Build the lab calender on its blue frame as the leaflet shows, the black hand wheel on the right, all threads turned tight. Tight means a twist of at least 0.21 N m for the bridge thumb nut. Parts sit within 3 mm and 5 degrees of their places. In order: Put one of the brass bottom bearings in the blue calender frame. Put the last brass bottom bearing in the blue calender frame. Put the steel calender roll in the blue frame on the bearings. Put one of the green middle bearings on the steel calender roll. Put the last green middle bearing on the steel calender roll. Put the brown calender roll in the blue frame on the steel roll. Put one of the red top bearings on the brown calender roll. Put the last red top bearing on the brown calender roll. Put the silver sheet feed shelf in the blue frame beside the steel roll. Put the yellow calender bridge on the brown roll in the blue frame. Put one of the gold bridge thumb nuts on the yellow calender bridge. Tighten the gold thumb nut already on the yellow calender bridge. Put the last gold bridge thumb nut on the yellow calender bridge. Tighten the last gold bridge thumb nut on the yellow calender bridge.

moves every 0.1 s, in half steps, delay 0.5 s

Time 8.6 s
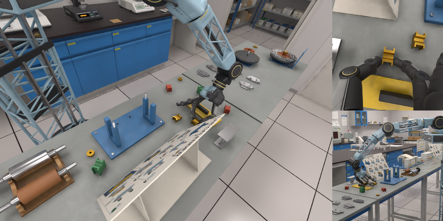C546 R561648389462584461425497566025t500475676i530622660m500523678r470622660e500515402

R496478499500496500500t500519493i500493505m500469486r500493505
R494460500500490500500t500518493i500494504m500470487r500494504
R490444501500482500500t500517494m500471488
R482436503500470500500i500497502m500472488r500497502
R475432500500460500500i500497502r500497502
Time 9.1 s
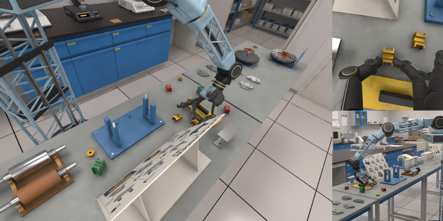C546 R561649389462584461425497566021t500476674i530614666m500521677r470614666e500515402

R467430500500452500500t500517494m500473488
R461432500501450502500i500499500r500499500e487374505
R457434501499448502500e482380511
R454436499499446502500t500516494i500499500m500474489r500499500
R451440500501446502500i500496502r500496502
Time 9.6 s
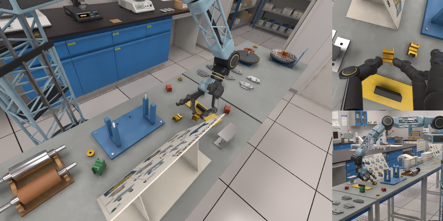C546 R558637389470584455415497552021t500476675i530606671m500521677r470606671e501499400

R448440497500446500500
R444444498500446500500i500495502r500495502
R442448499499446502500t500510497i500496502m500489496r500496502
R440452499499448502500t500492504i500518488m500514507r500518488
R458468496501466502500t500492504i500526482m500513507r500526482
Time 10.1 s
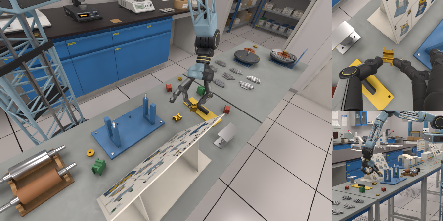C546 R548620389493584446400497508021t500476675i530604672m500521677r470604672e497467400

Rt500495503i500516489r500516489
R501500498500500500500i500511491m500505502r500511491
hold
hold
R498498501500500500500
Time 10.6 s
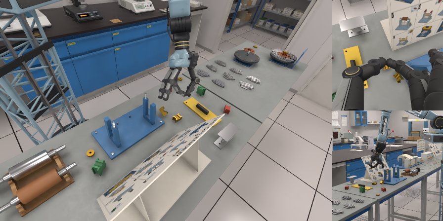C546 R534607388519584448408497461002t500483673i530608669m500509674r470608669e488442403

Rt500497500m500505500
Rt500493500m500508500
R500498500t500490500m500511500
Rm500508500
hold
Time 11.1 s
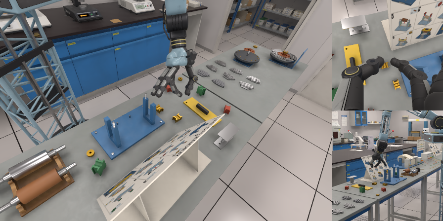C546 R533606388520584449409497460014t500480676i530624657m500517678r470624657e486439403

hold
hold
hold
R500482500
R498466501
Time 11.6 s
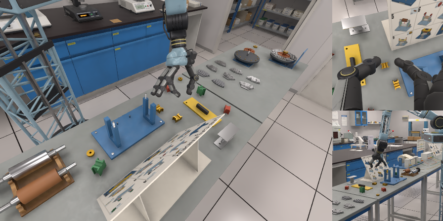C546 R533606388520584449409497459033t500471676i530624657m500528678r470624657e486439403

R493458504500502500500
R487464507500508500500t500498500m500502500
R481484515500518500500t500494500m500505500
R475504523502528501500t500491500m500509500
R468530529502540501500t500489500m500511500
R466544529502548501500t500491500
R464556530502554501500
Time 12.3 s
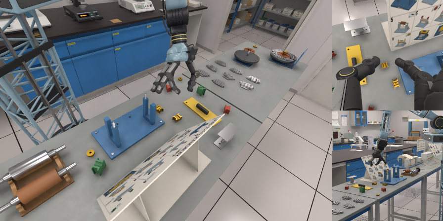C546 R533600388520584449409497460036t500470676i530624657m500529678r470624657e483434403

R466560527502556499500
R467564525504556499500
R469564525504556499500
R471564522504556501500
R471564522504556501500
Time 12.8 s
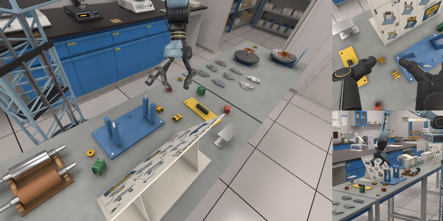C546 R525603394505585447401497486057t500459676i530624657m500540678r470624657e486438405

R474566519504554499500
R475566517504550499500
R480560511502542499500
R486548508502534499500
R493534504501520498500
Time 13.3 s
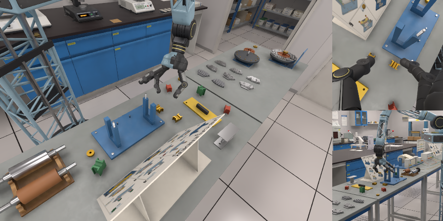C546 R517619401479586453407497536061t500456676i530624657m500541678r470624657e493454403

R497522503501510498500
hold
R498504501
hold
hold
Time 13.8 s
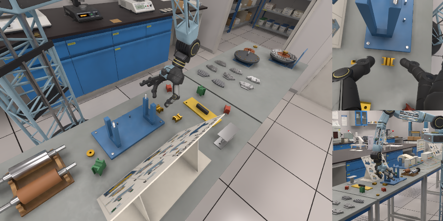C546 R511635405463586466429497571061t500456676i530624657m500541678r470624657e497470398

R500512500t500502500m500498500
R500526500m500497500
R499536498500502500500t500509499i500497503m500486498r500497503
R501538498t500502500i500501500m500498500r500501500
R500534500t500507499i500498502m500492498r500498502
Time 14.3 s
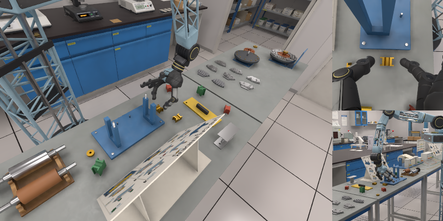C546 R510638406462587469432497574061t500456676i530624657m500541678r470624657e497473397

R500528500t500500501i500501499m500500501r500501499
R500518500t500504501m500496501
R500512500t500506500m500494501
Rt500510500m500491500
Rt500511500m500490500
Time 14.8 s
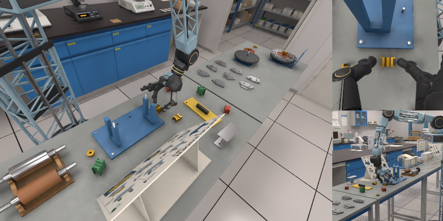C546 R510644405462587469433497574048t500461675i530624658m500533677r470624658e498479397

Rt500511500m500495500
Rt500500499m500499500
Rt500508497i500497503m500485494r500497503
Rt500516493i500493506m500470487r500493506
R500498500t500522491i500493506m500465483r500493506
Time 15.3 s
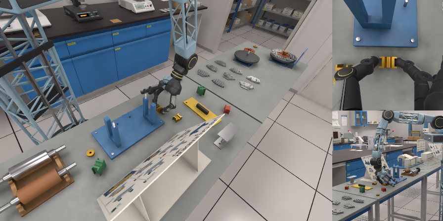C546 R510649405462587469433497574037t500467676i530624657m500527678r470624657e499483397

R500486500t500519493i500492506m500470487r500492506
R500474500t500517494i500492506m500472488r500492506
R499464504500498500500t500515495i500492506m500474489r500492506
R496458509500494500500t500514496i500492505m500475490r500492505
R494458516500484500500t500513496i500492505m500476491r500492505
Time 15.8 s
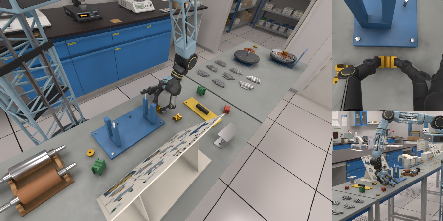C546 R510649406462587469433497574027t500473675i530622659m500523678r470622659e499483397

R490462523500476500500t500512496i500492505m500477491r500492505
R485472531499464498500i500492505m500478491r500492505
R485478537499454498500t500512497i500493503
R482486542499448498500
R480490542499446498500i500497501m500478492
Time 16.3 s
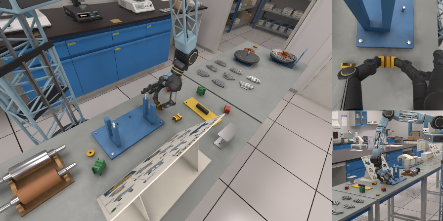C546 R510642406463587468432497573026t500474675i530610669m500523678r470610669e498477398

R479496540501446496500i500497502m500479492
R481498540501446496500t500512496
R479500540501446498500
R481500540501444498500
R481504538501444498500
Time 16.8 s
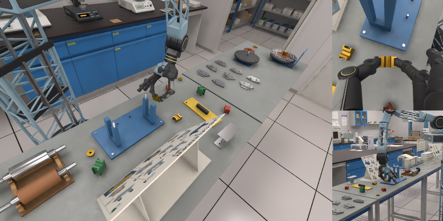C546 R507636414477588458411498546026t500474675i530598675m500523678r470600675e498466410

R480508536501446498500
R480512534501446498500
R483516531503448497500
R484524527503452497500
R489528521501460498500
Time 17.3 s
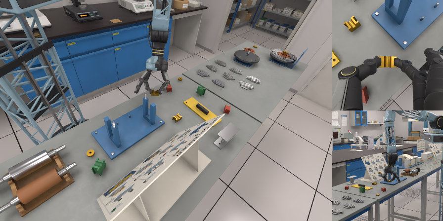C546 R503635424501589454400501499026t500474675i530595677m500523678r470599675e497461431

R492530517502470499500
R495528512502480499500
R497522503
R498514501
hold
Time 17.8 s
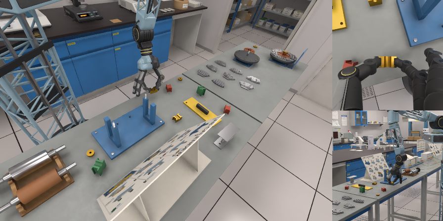C546 R499639432524589461411504454026t500474675i530595677m500523678r470599675e497464441

hold
hold
R500502500
R500504500499500498500
R499508498498500499500
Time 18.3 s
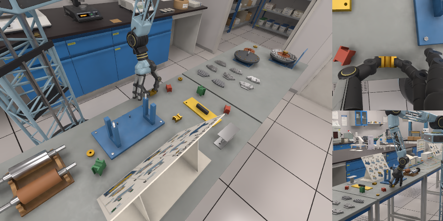C546 R498646435530589466420504440026t500474675i530595677m500523678r470599675e499471442

R500498500500500500500
hold
R499498498
hold
hold
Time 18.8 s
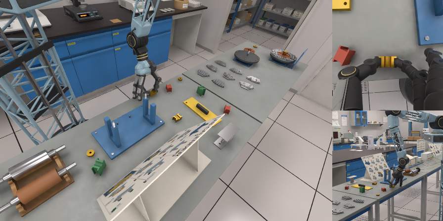C546 R498646435530589466420504441026t500474675i530595677m500523678r470600675e499472442

hold
R499498498499500498500t500509497i500500499m500481493
Rt500504499m500492498
Rt500499500i500501500m500501500
Ri500501500
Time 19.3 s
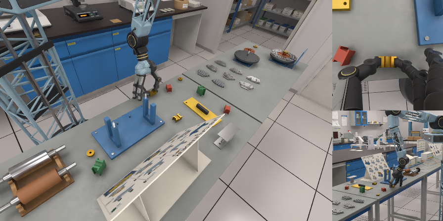C546 R498646435530589466420504441026t500474675i530595677m500523678r470599675e499472442

Rt500499500
Rt500499500m500500499
Rt500498500m500502500
Rt500494500i500507497m500507500r500505497
Rt500490500i500517491m500510500r500516490
Rt500490500i500517490m500510500r500521486
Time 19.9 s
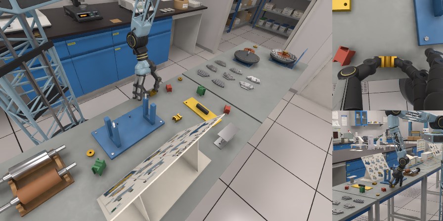C546 R498646435530589466420504441029t500472675i530596676m500525679r470599675e499472442

Rt500494500i500512492r500517487
R500498500i500506496
R500486500500496500500i500514489r500505495
R500474500498494501500t500501500m500498500r500504496
R498468499498486501500r500503498
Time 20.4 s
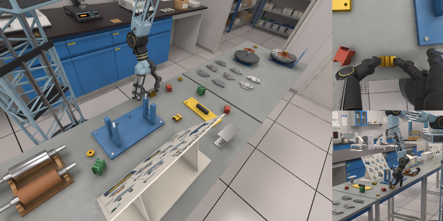C546 R498646435530589466420505441040t500467676i530603673m500530678r470605672e499472442

R498470499498476499500t500506499i500500499m500491498r500498502
R497478497496464499500t500502500i500501499m500498500r500501500
R497486495495456497500t500503500i500500499m500495499r500499501
R495492495495450497500t500500501i500502498m500502501r500502499
R494494493495448495500
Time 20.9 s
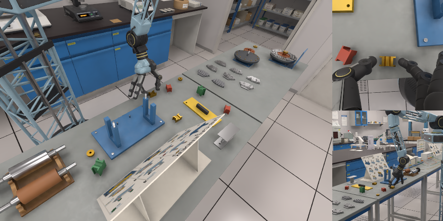C546 R498643435531589466421504439052t500461676i530621660m500536678r470623658e498469442

R494496493495448495500e505512495
R495496495497446495500e504514493
R497496495497446495500m500501500
R496496491497446495500
R496498491496448493500
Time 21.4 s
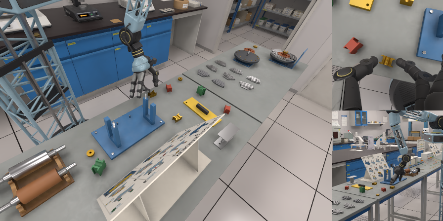C546 R497638435542587475445502417043t500465676i530623658m500531677r470624657e497466441

R494498493498448492500
R496498493498446494500e506516476
R497498490500446494500e506514476
R497500490500448494500
R496502491500450494500
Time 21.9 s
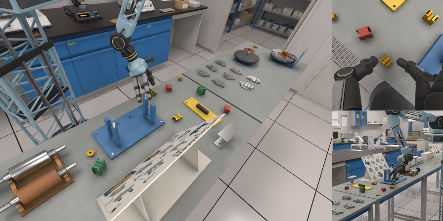C546 R496637433553585494490500401045t500464676i530624657m500533678r470624658e499469439

R498502492500454494500
R498504492501462496500
R501504496501474498500e502508491
R499502498501484498500
hold
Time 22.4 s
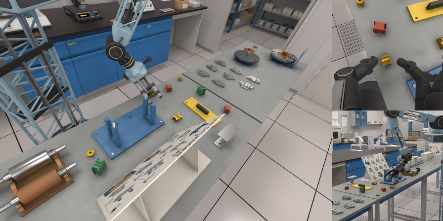C546 R495637432554582519536498407046t500464676i530624657m500533678r470623658e500473433

hold
hold
R500514500t500503500m500497500
R501528502501502502500t500506498i500499502m500492498r500500499
R499538502t500502500i500501500m500499500r500501499
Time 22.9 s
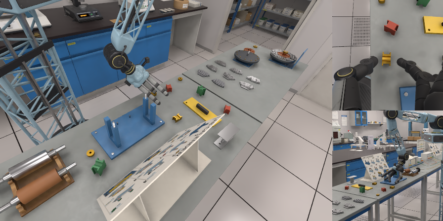C546 R495637431549580535562496422046t500464676i530624657m500533678r470623658e501476429

R499540502t500503499i500500501m500497499
R498536501t500500501m500501501e505538503
R499528498m500500501e503530505
R499518498t500504501m500497501
R500510500t500508500i500501499m500492500
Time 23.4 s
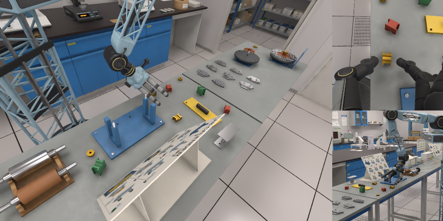C546 R495640431549580535562497422041t500467676i530625657m500530678r470623659e501479428

R500506500t500511500m500490500
Rt500504499i500499500m500495499
Rt500510496i500495504m500485494r500499500
Rt500518492i500493506m500472487r500496503
Rt500524489i500492506m500465482r500493505
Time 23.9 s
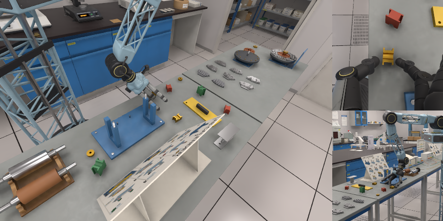C546 R495648432549580535562497422037t500469676i530624657m500529678r470622659e502487428

Rt500523490i500492506r500494505
R500496500t500521492i500492506m500468486r500495504
R498484501500502500500t500516495i500492505m500475490r500495503
R498468501500508500500t500517494i500492505m500473489
R499450498500516500500t500512496i500492505m500480492r500498501e494450508
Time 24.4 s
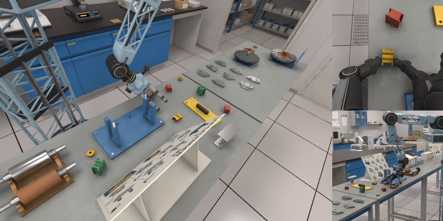C546 R495649432549580536562497422022t500476675i530621660m500521677r470618663e502488428

R500438500501526502500t500507498i500492505m500488496r500501499
R500430500501538502500t500509497i500492504m500485495r500504497
R499426498501548502500t500511496i500491504m500482493
R498426494499552502500t500513495i500493503m500480492e478418520
R498426492499554502500t500515495i500496502m500477491r500507496e473418532
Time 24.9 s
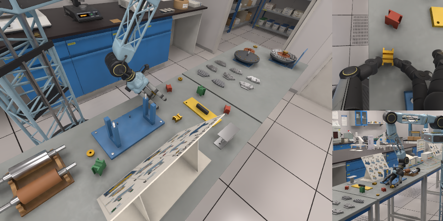C546 R495646432550580534560497420021t500477675i530608669m500521677r470605672e502485428

R499428490501556502500t500516494m500475489e471414530
R500428484501556502500t500517494m500474489
R502430477501556502500
R501432473499556502500t500516494
R502438467499556502500
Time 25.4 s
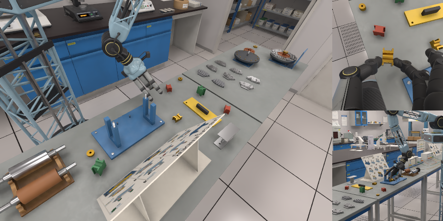C546 R495629430557581515529497404022t500476675i530596675m500522677r470601675e498466431

R502440460501556502500
R502446452501556502500e453428510
R502452444501554502500e457436509
R501462434501548502500e465450493
R502470421501538502500e475462474
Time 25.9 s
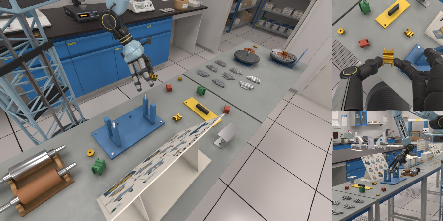C546 R494611425555582487480497402021t500477675i530594676m500522677r470607671e489443436

R501482409500526500500
R501492407500516500500
R499510418
R500522430498502501500
R500530451
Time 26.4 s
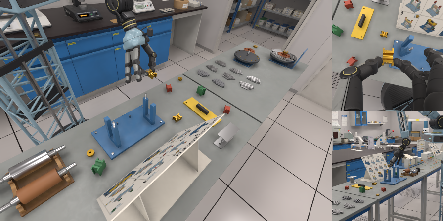C546 R494598411542583464438498422021t500477675i530594676m500522677r470607671e479425436

R499530473
R497524490
R499514496
hold
hold
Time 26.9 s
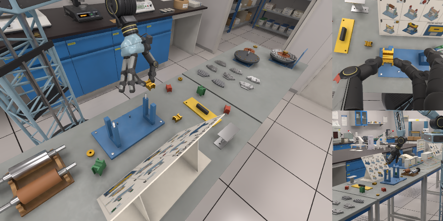C546 R494598390536584459428497431021t500477675i530594676m500522677r470607671e479425422

hold
R500500500499500498500
R501502502495500495500
R501504502492500492500
R501504504489500490500
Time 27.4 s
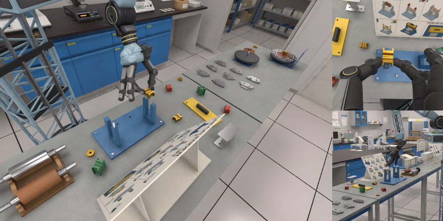C546 R494603386536584459428497431021t500477675i530594676m500522677r470607671e483431417

R500506500492500492500
R500508500495500495500
R498510501
R500510500
R500510500
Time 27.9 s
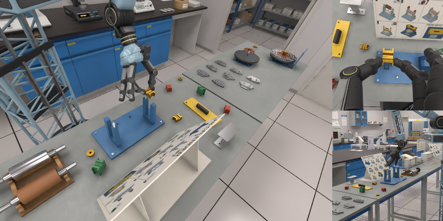C546 R494604387540580456428497431021t500477675i530594676m500522677r470607671e484433419

R500512500
R498512501e508516506
R498512501
R500510500
R500510500
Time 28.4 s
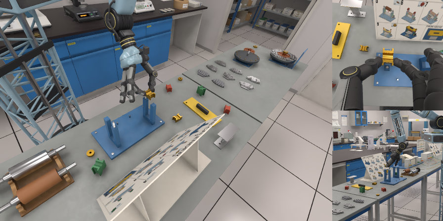C546 R494606387542578453428497431021t500477675i530594676m500522677r470607671e488438421

R499510498
R498512501
R500510500
R500510500
R500510500
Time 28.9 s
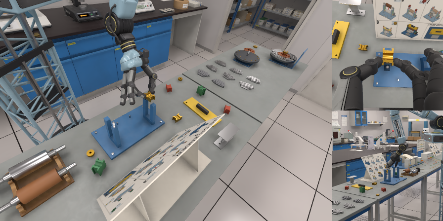C546 R494609387542578453428497431021t500477675i530594676m500522677r470607671e490442422

R500512500
R500510500
R500508500
R498504501
R498502501
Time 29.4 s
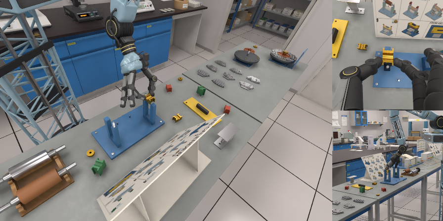C546 R494612387542578453428497431021t500477675i530594676m500522677r470607671e491445422

hold
hold
R498516501
R498534501
R500550500
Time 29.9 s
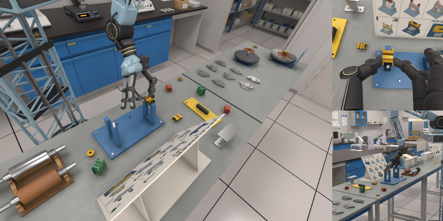C546 R494614387542578453428497431021t500477675i530594676m500522677r470607671e492448421

R500554500e521562503
R498556501
R499556502
R500554500
R500548500
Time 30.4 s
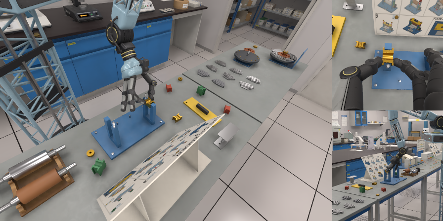C546 R494619386542578453428497431021t500477675i530594676m500522677r470607671e494452421

R498536501
R499526502t500512496m500480492
R498516501t500504499m500493498r500501500
R500508500t500499500m500500501
Rm500501500
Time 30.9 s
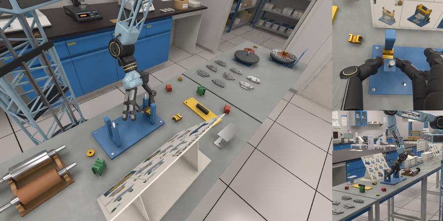C546 R494633386542578453428497431021t500477675i530594676m500522677r470607671e499468420

R501500502r500501500
Rt500499500m500500499r500499501
R500500500t500497499m500502499r500499501
Rt500495499m500504499
Rt500496500
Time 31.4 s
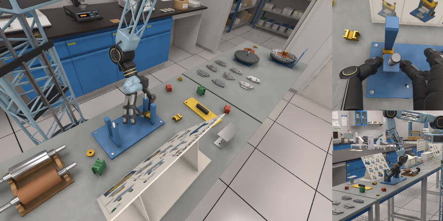C546 R494639386542578453428497431024t500475676i530594676m500523678r470607671e501475420

Ri500513494m500503500r500508494
R493490506i500517491m500501501r500507495
R487478514i500517490m500501501r500513490e496482517
R482468519i500516489
R481464522i500514489
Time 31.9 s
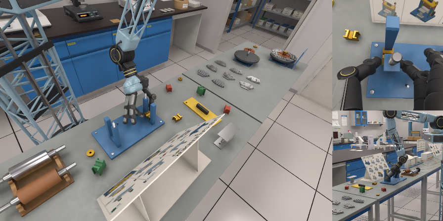C546 R494639387542578453428497431031t500472675i530594676m500526677r470606672e501475420

R482466519i500510492
R486472516t500499500
R489480513i500503498
R492486510r500505496
hold
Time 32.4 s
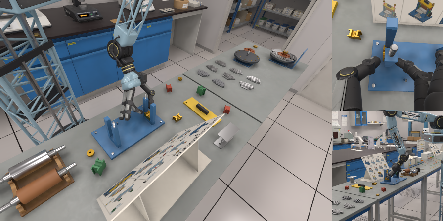C546 R492634389542578453428497431035t500470675i530617664m500529678r470614666e500471422

R498498501r500505496
Rr500505496
Rr500505496
Rr500505495
R500492500e501494504
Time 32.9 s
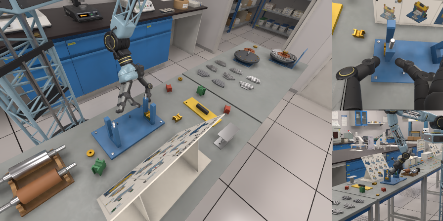C546 R489628393542578453428497431036t500470675i530625657m500529678r470616664e499466425

R500478500e501478504
R500460500e501462502
R498448499e498450501
R499440498e496440499
R500446500e498446499
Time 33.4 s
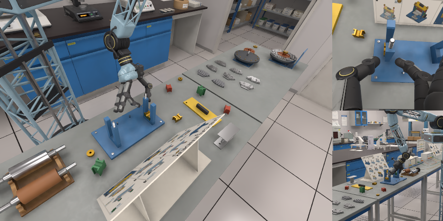C546 R489628393542578453428497431036t500470675i530625657m500529678r470623659e498465425

R500450500e500452500
R500454500e500454500
R500456500e500458500
R500466500e504470501
R500482500
